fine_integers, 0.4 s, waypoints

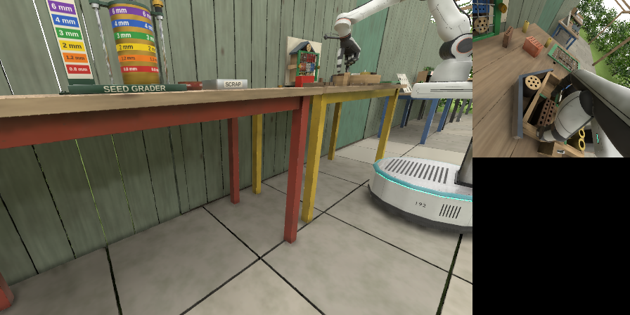R 586 150 906, 0 1 -100, -9 -100 -1, 63, tips 22 9 177, 22 124 178, 9 62 104, -14 56 90, -30 56 82. Base. Camera -13 1714 807, 70 -63 -33, -68 -74 -2
58555,14971,90605,-31328,1397,-4,6263,2160,877,17676,2182,12365,17826,910,6175,10408,-1354,5574,9001,-3039,5569,8235,0,0,0

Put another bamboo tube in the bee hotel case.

58496,14956,92183,-31329,1417,8,6277,2166,896,17678,2189,12412,17823,911,6184,10440,-1452,5688,9330,-3047,5579,8418,6,22,0
